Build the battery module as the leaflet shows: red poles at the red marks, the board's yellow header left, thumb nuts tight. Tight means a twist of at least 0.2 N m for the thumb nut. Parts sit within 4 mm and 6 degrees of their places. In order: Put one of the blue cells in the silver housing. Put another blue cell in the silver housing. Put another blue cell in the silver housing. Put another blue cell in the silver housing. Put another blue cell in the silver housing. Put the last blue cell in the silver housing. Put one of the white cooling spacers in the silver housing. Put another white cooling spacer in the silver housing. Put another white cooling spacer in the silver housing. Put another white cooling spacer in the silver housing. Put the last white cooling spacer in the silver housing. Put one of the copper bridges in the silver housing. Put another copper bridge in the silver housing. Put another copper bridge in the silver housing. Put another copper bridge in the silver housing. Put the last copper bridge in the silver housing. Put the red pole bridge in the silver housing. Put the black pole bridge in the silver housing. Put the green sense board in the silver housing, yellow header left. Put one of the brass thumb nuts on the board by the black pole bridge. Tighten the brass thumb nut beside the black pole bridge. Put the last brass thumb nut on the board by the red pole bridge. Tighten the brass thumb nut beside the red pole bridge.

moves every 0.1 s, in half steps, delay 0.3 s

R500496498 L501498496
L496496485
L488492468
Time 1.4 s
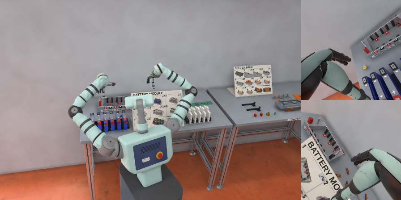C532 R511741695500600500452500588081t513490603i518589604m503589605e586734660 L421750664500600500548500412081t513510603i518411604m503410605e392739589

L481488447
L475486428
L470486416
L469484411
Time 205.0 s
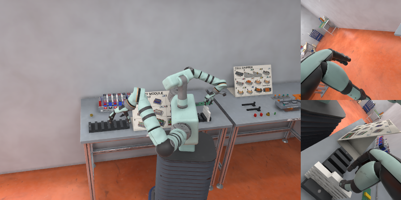C532 R634790711499600500403499477014t513521604i513558605m505537562e589727731 L471712534500600500600500497081t513510603i518411604m503410605e529711484

hold
R500498500
R499498502
hold
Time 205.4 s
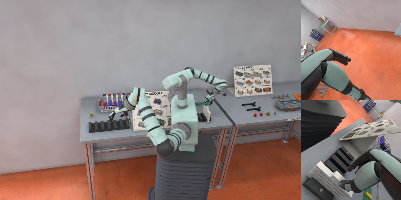C532 R634790711500600500403500477014t513521604i513558605m505537562e589727731 L470712534500600500600500497081t513510603i518411604m503410605e529711483

hold
hold
R501508498
R500518497
R500522497
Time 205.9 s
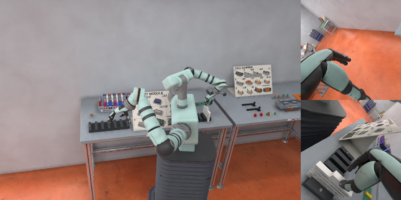C532 R634791712500600500403500477014t513521604i513558605m505537562e588727731 L470712534500600500600500497081t513510603i518411604m503410605e529711484

R501522498
R501522498
R501518498
R500510500
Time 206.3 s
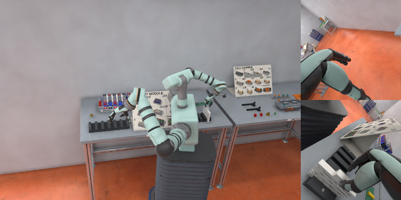C532 R633796711500600500403500477014t513521604i513558605m505537562e589729731 L470712534500600500600500497081t513510603i518411604m503410605e529711484

hold
hold
hold
Rt500504500i500495500
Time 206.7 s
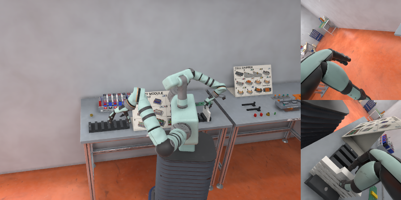C532 R633799711500600500403500477014t513521604i513558605m505537562e590730731 L470712534500600500600500497081t513510603i518411604m503410605e529711484

hold
Rt500504500i500495500
Rt500504500i500494500
Ri501494500
Rt500504500i501494500
Rt500501500i500498499
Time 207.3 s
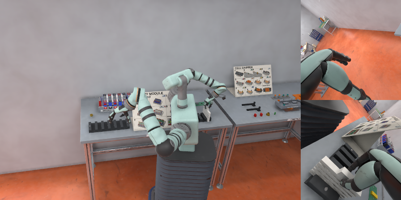C532 R633799711500600500403500477008t513525604i513553606m505537562e590730731 L470712534500600500600500497081t513510603i518411604m503410605e529711484

Rt501506498i501494497m500500499
Rt501511496i502489495m500500497
Rt501514495i502487495
Rt501513496m500500497
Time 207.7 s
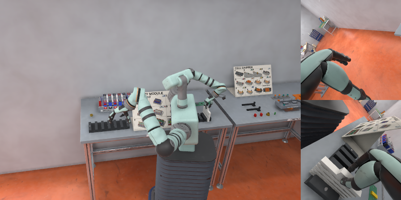C532 R633799711500600500403500477005t513526605i513550606m505537562e590730731 L470712534500600500600500497081t513510603i518411604m503410605e529711484

Rm500500497
hold
Rm500500497
hold
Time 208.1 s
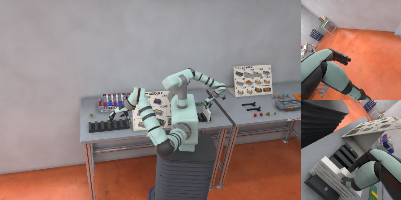C532 R633799711500600500403500477004t513527604i513549605m505537558e590730731 L470712534500600500600500497081t513510603i518411604m503410605e529711484

R501488498
R501474498m500500498
R499458502
R496444502
R477440508m500501498
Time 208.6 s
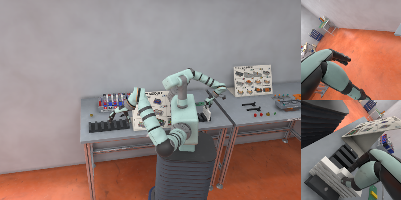C532 R634797711500600500403500477004t513527604i513549605m506537556e589729731 L470712534500600500600500497081t513510603i518411604m503410605e529711484

R446448525
R422460538
R409470543
R402476546
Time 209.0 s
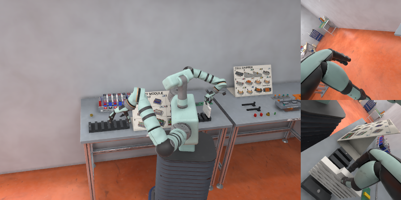C532 R630786713500600500403500477004t513527604i513549605m506538554e581725733 L471712534499600500600501497081t513510603i518411604m503410605e529711484

R401478548
R404480547
R405480546500502503500
R404480547
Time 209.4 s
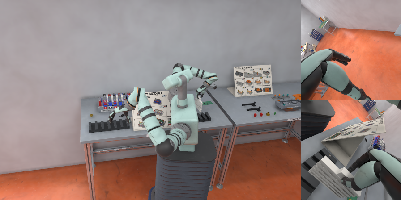C532 R609780723501600500403501477004t513527604i513549605m506538553e559722737 L470712534500600499600500497081t513510603i518411604m503410605e529711484

R402480546e421456467
R402480546e428450460
R405478546
R406478547
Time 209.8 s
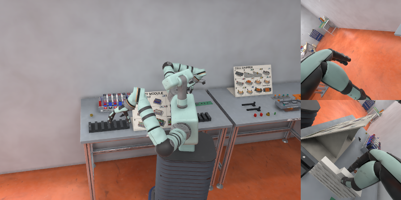C532 R588776734501600500403501478004t513527604i513549605m506538553e538716732 L470712534500600499600500497081t513510603i518411604m503410605e529711484

R405480548500502503500
R402480546
R400478542
R397476535
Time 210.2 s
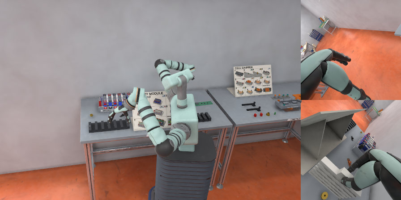C532 R566772745501600500402501478004t513527604i513549605m506538553e525709723 L470712534500600499600500497081t513510603i518411604m503410605e529711483

R396476527502502501500
R395476517
R395474507
R393472499
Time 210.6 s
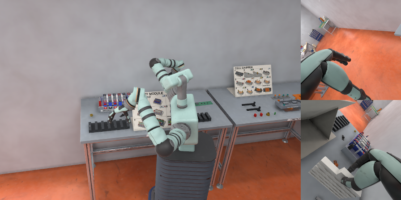C532 R543768754501600499402501479004t513527604i513549605m506538553e515704714 L470712534500600499600500497081t513510603i518411604m503410605e529711483

R392474490500502503500
R393472486
R394472484e465502446
R394474484e467508450
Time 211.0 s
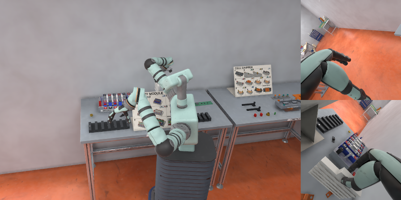C532 R519763756501600500402501479004t513527604i513549605m506538553e506702702 L470712534500600499600500497081t513510603i518411604m503410605e529711483

R394474484500502503500
R394472484
R395474483
R395484483
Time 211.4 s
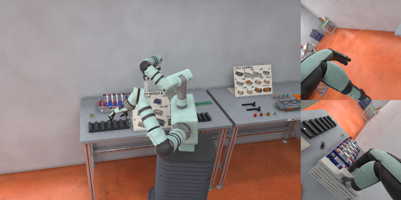C532 R495758753501600500402501480004t513527604i513549605m506538553e499702691 L470712534500600500600500497081t513510603i518411604m503410605e529711483

R397498484
R414518486
R440540492
R465548495
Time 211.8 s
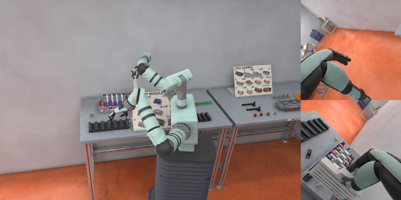C532 R472754749501600500402501480004t513527604i513549605m506538553e495705685 L470712534500600500600500497081t513510603i518411604m503410605e529711483

R485544497
R496534499
R500528500
R503518500
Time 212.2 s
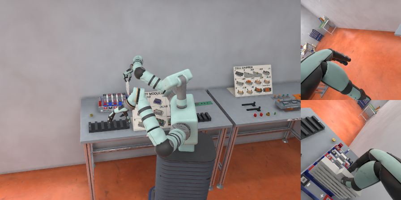C532 R460764748501600500402501480004t513527604i513549605m506538553e491713685 L470712534500600500600500497081t513510603i518411604m503410605e529711483

hold
R501498498
Rt502513495i502489496
hold
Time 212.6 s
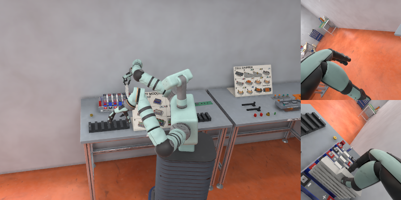C532 R459770748500600500402500480004t513527604i513549605m506538553e489716685 L470712534500600500600500497081t513510603i518411604m503410605e529711483

R503502500502502501500
R502512497502504501500
R501516496
R501514498
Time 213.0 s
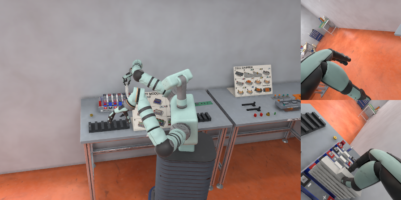C532 R459770748500600500402500481004t513527604i513549605m506538553e489716684 L470712534500600500600500497081t513510603i518411604m503410605e529711483

R500510500502500501500
R503508500
R503506500
R503506500
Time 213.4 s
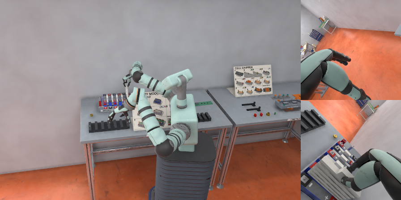C532 R459774747499600501402500482004t514528603i513549605m506538553e488719683 L470712534500600500600500497081t513510603i518411604m503410605e529711483

R503508500
R503510500
R502510501
hold
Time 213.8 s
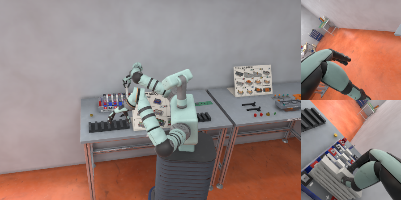C532 R459776747499600501402499482004t514528603i513550605m506538553e488720683 L470712534500600500600500497081t513510603i518411604m503410605e529711483

hold
hold
hold
hold
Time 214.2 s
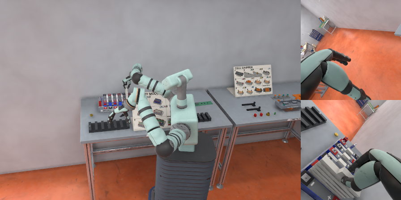C532 R459778747499600501402499482004t514528603i513550605m506538553e487721684 L470712534500600500600500497081t513510603i518411604m503410605e529711483

Rt501511497i502487496
R504496498
hold
hold
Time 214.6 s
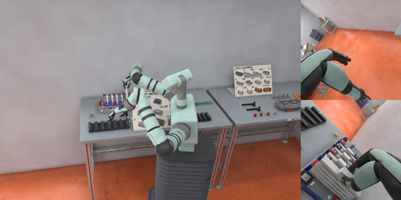C532 R459778747499600501402499482004t514528603i513550605m506538553e487721684 L470712534500600500600500497081t513510603i518411604m503410605e529711483

hold
R502506501493500500500
R501518506488500499500
R501522506
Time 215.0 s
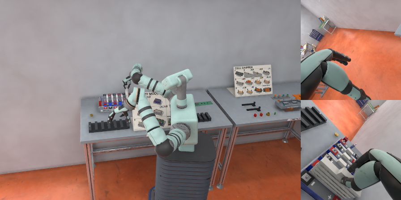C532 R459778747499600501402499482004t513527604i514549605m506538553e487721683 L470712534500600500600500497081t513510603i518411604m503410605e529711483

R502520501
R503514500
R502510501
R502504504
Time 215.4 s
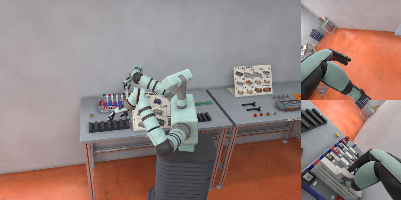C532 R459782748500600496402499482004t513527604i514549605m506538553e488723687 L470712534500600500600500497081t513510603i518411604m503410605e529711483

R501502506
R500502507
R501504506
R503506502
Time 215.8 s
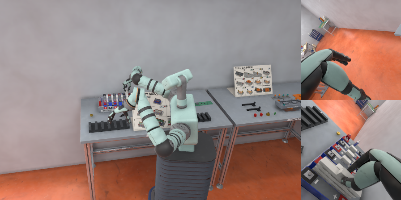C532 R459785748500600496402499482004t513527604i514549605m506538553e487725688 L470712534500600500600500497081t513510603i518411604m503410605e529711483

R503510500
R503512492503502502500
R504514488508500503500
hold
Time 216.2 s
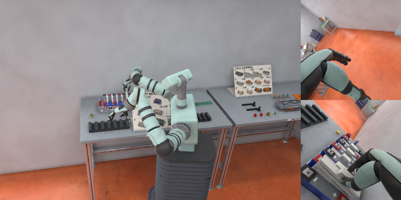C532 R459787749500600496402499482004t513527604i514549605m506538553e487727689 L470712534500600500600500497081t513510603i518411604m503410605e529711483

R504500498
hold
hold
Rt502513496i502489496
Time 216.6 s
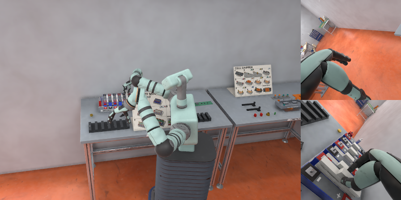C532 R459790748498600499402498482004t513527604i514549605m506538553e486728686 L470712533500600500600500497081t513510603i518411604m503410605e529711483

hold
R502502497502502501500
R502512494504502501500
R502522494506500502500
R501528498
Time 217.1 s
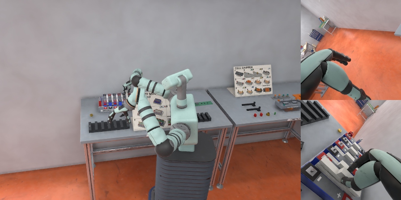C532 R459790748498600500402498482004t514527604i514549606m506538553e486729686 L470712534500600500600500497081t513510603i518411604m503410605e529711483

R503526500
R503518500
R503508500
hold
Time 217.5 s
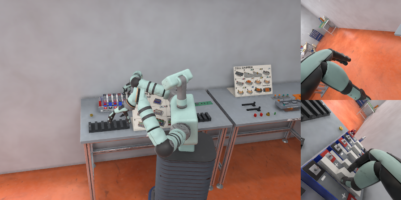C532 R459796747497600503402498483004t514527604i514549606m506538553e485733684 L470712533500600500600500497081t513510603i518411604m503410605e529711483

hold
Rt501509497i500491497
Rt500503499i500497499
Rt500499500i500501500
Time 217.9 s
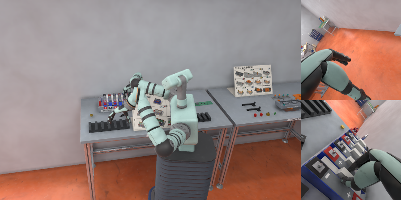C532 R459798747497600502402498483004t514527604i514549606m506538553e485734684 L470712534500600500600500497081t513510603i518411604m503410605e529711483

Rt500499500
Rt500498500i500502500
Rt500498500i500502500
Rt500495500i500507500m500500501
Rm500501503
Rt499498500i499505499m500498506
Rm500498506
R503494500i499500500m500499506
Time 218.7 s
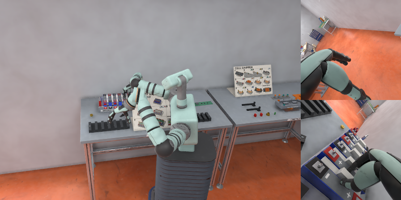C532 R459798747497600502402498483011t513523604i514555606m506538553e485734684 L470712534500600500600500497081t513510603i518411604m503410605e529711483

R503474500m500500504e503480500
R508452503500502500500m500500502
R537444514500508500500m500500502
R567446523498514499500
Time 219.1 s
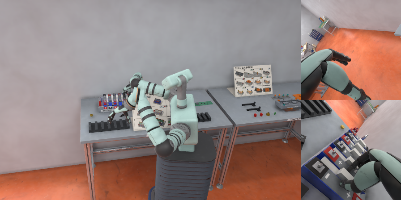C532 R459797747497600502402498483013t513521604i513558605m506536560e485732684 L470712534500600500600500497081t513510603i518411604m503410605e529711483

R586452531498520499500
R597462536500524500500
R600468538500526500500
R602470539498526499500
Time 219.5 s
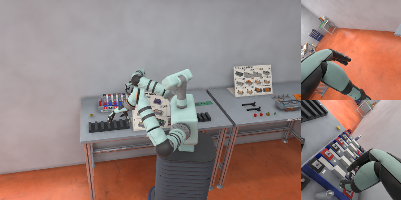C532 R469786751498600502400498491013t513521604i513558606m506536562e488723687 L470712533500600500600500497081t513510603i518411604m503410605e529711483

R603470538498528499500
R601472537498532499500
R601472537498534499500
R601472537500534497500
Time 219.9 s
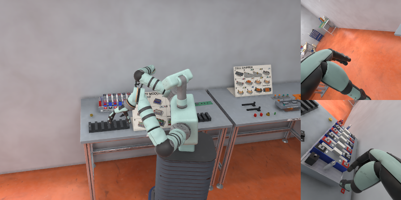C532 R491779759498600502401498511013t513521604i513558606m506537562e492718694 L470712534500600500600500497081t513510603i518411604m503410605e529711483

R601476537500534497500
R603482538500536500500
R602492539500536500500
R602504539498536499500
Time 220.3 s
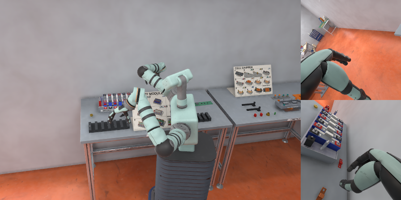C532 R513774767499600502407498536013t513521604i513558606m506537562e499715704 L470712534500600500600500497081t513510603i518411604m503410605e529711483

R601516537500538497500
R598528534501538498500
R595538535500538500500
R592544535500536500500
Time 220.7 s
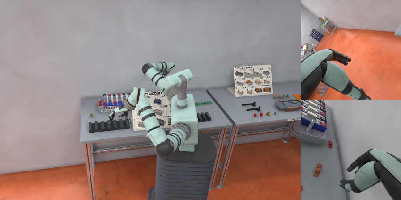C532 R536773775499600501420499560013t513521604i513558606m506537562e508716715 L470712534500600500600500497081t513510603i518411604m503410605e529711483

R591550534501536498500
R590552531501536498500
R589552530501534498500
R588552532501532498500
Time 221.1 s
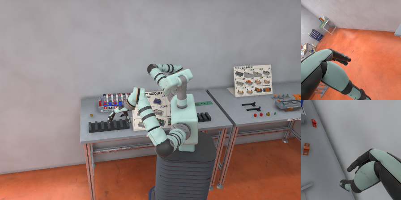C532 R557783783499600500441499580013t512521604i513558606m506537562e519723726 L470712534500600500600500497081t513510603i518411604m503410605e529711483

R589550533501530498500
R589550533501528498500
R588552532501526498500e583506524
R584550530501524498500e598490517
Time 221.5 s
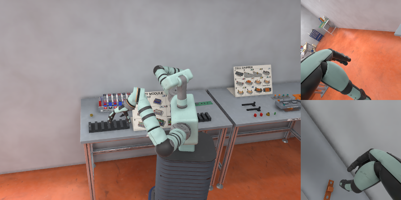C532 R577795790500600500463500593013t512521604i513558606m506537562e533729735 L470712534500600500600500497081t513510603i518411604m503410605e529711483

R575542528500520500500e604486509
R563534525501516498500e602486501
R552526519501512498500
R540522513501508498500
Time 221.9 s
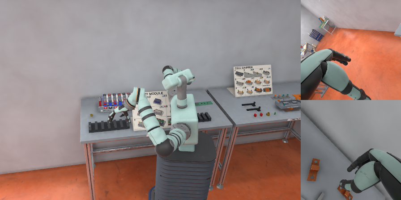C532 R596807797499600499481501598013t512521604i513558606m506537562e555728738 L470712534500600500600500497081t513510603i518411604m503410605e529711484

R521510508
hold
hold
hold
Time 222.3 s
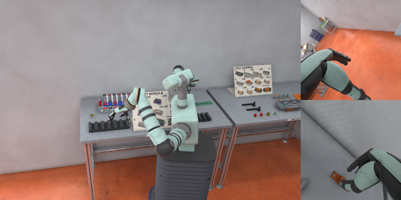C532 R607813801500600499489501599013t512521604i513558606m506537562e570727737 L470712534500600500600500497081t513510603i518411604m503410605e529711484

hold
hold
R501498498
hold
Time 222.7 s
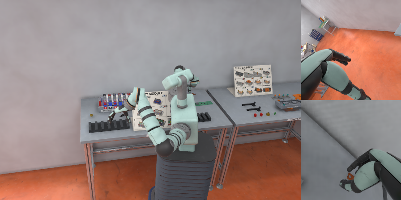C532 R607813801500600500489500599013t512521604i513558606m506537562e570727737 L470712534500600500600500497081t513510603i518411604m503410605e529711484

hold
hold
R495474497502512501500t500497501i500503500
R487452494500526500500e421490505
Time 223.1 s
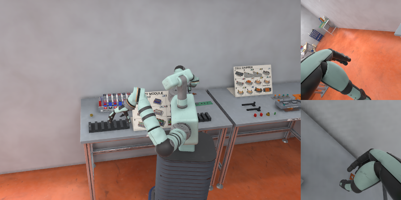C532 R607814801500600500489500599013t512521604i513558606m506537562e570727737 L470712534500600500600500497081t513510603i518411604m503410605e529711484

R463456486498540499500t500497500e395486500
R439468482500552500500
R433490477502560501500
R431510476500562500500
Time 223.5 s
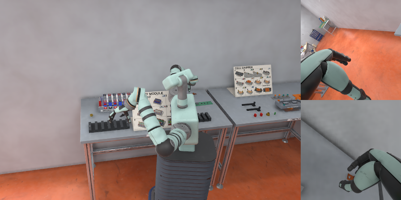C532 R602807800500600499507501600017t512519605i513560606m506537563e555725738 L470712534500600499600500497081t513510603i518411604m503410605e529711484

R433524477498560499500
R437530478498554499500
R445526481500540500500
R459518486501526498500
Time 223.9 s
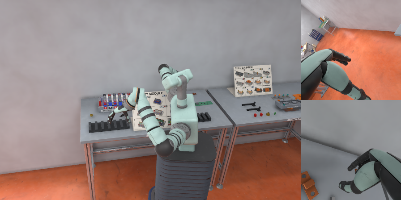C532 R587809795500600500551500586018t512518604i513560606m506537563e533724733 L470712534500600499600500497081t513510603i518411604m503410605e529711484

R478510490501514498500
hold
hold
hold
